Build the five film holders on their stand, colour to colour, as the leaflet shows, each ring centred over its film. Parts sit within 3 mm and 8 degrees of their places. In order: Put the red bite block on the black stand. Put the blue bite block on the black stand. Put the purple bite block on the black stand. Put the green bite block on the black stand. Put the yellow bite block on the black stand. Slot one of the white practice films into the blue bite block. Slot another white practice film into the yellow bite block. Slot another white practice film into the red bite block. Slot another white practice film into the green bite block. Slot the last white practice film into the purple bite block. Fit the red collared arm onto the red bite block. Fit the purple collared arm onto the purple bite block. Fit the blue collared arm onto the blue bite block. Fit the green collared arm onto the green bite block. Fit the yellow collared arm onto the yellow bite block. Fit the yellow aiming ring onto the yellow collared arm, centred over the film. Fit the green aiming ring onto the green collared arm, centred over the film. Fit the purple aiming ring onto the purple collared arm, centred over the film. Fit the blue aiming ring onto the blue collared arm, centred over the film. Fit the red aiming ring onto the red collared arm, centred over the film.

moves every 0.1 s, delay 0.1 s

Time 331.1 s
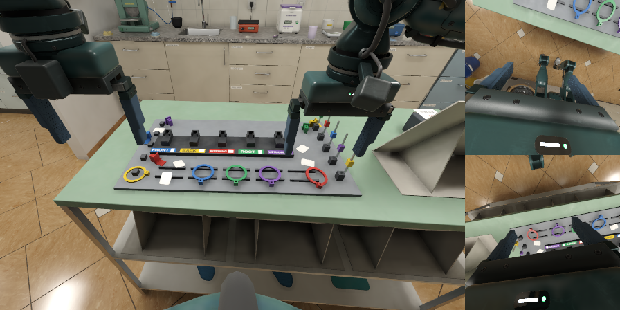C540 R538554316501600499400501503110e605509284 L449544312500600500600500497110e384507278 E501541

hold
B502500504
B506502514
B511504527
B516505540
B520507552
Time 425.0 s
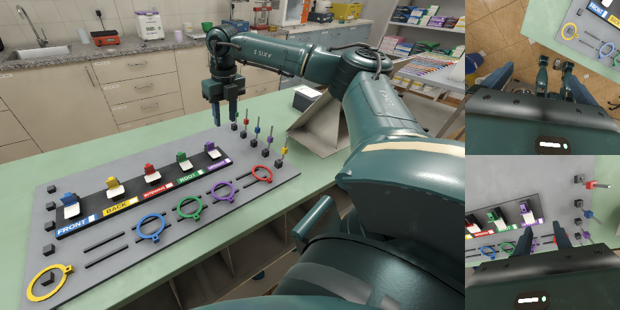C540 R498575387501600499584499554041e558529343 L403544253500600500573500568110e381507183 E457540

R532490545501500500500
R526499537
R518513526502500500500
R509526514
R503530506
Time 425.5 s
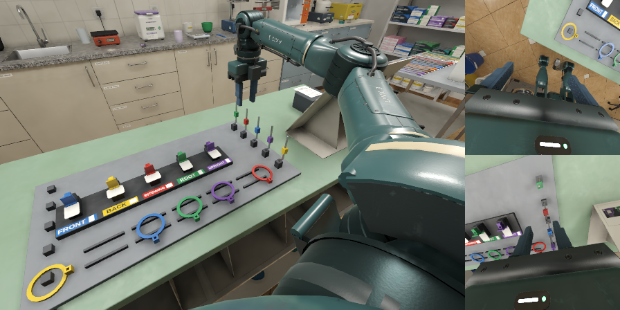C540 R512575406501600500585499553041e555530344 L403544253500600500573500568110e381507183 E457540

R500526502
R500516500
R500507500
hold
hold
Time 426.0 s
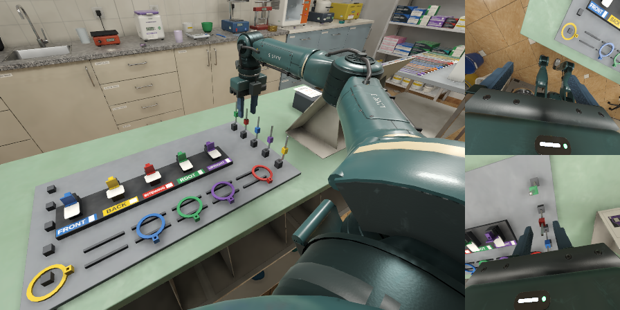C540 R512585407501600501584499554041e555533344 L403544253500600500573500568110e381507183 E457540

hold
R500506499499502500489
R499513499
R499518500500501500500
R499517501
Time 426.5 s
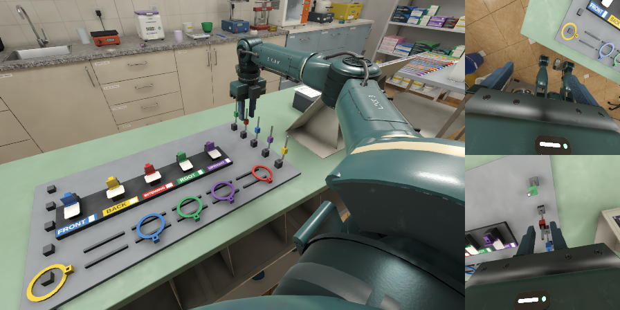C540 R512590407501600500586499552030e555534345 L403544253500600500573500568110e381507183 E457540

R500514500500501500500
R500509500
R500505500
hold
hold
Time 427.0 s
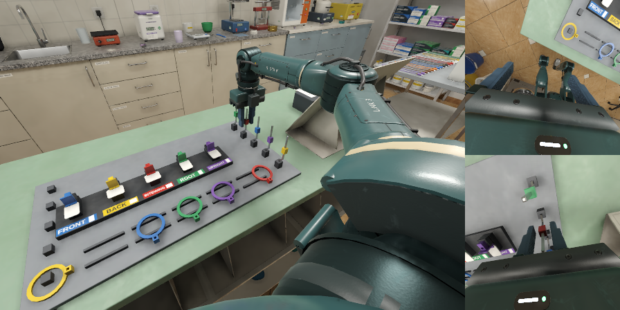C540 R512595407501600500586499551030e555536345 L403544253500600500573500568110e381507183 E457540

hold
R500500500500500500470
hold
hold
hold
hold
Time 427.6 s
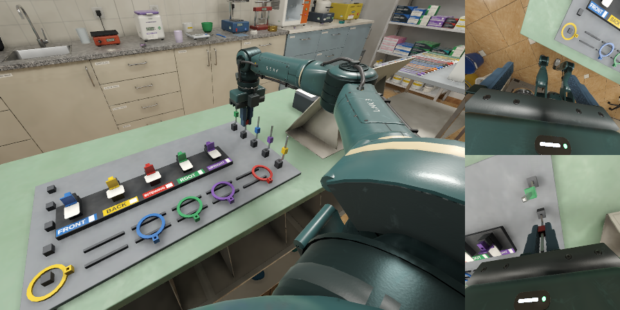C540 R512594407501600500586499551012e555536345 L403544253500600500573500568110e381507183 E457540

hold
R500495500
R500487500
R500478500
R500473500
R496472497500495500500
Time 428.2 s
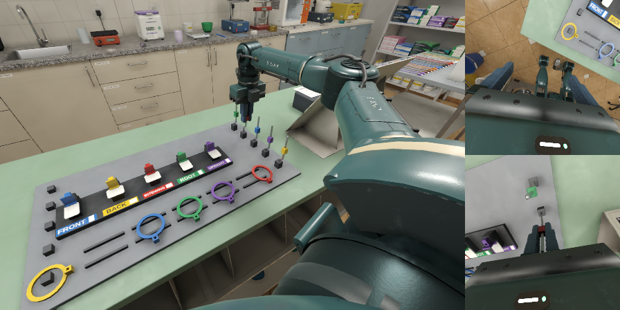C540 R512589407501600500586499551012e555534345 L403544253500600500573500568110e381507183 E457540

R490474493500487500500
R483480488500478500500
R476487483500470500500
R471494480500465499500
R469497479500462499500
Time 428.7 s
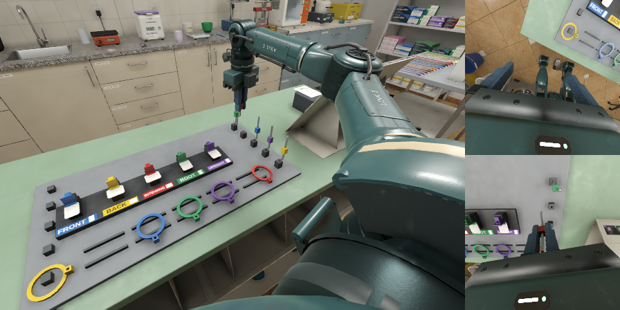C540 R503577401501600501560499580012e552530345 L403544253500600500573500568110e381507183 E457540

R468499478499460500500e490496501
R467499477499460500500
R468499478500460500500
R468499478500460500500
R468499478499460500500
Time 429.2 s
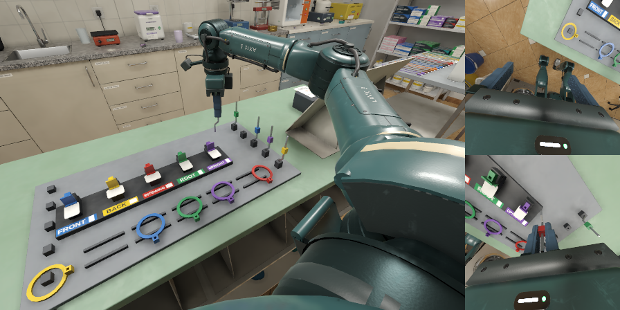C540 R487576390501600500495500600012e547529346 L403544253500600500573500568110e381507183 E457540

R468499478499460500500
R467499477500460500500
R467498477500460500500
R468498478499460500500
R468499478499460500500
